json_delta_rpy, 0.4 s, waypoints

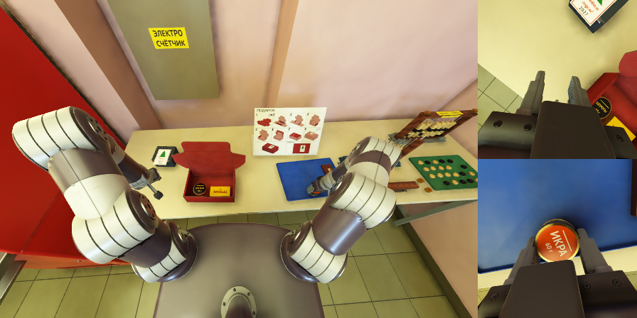R 387 -422 28, 18 1 -98, 8 -100 1, 59. L 359 397 195, 39 27 -88, 56 -83 0, 38. Base. Head 0 54. Camera 15 -1 846, 58 0 -81, 0 -100 0

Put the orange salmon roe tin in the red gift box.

{"right": {"position": {"x": -0.4, "y": 0.2, "z": 38.0}, "grip": 0.61}, "left": {"position": {"x": -0.2, "y": 0.2, "z": 0.0}}}
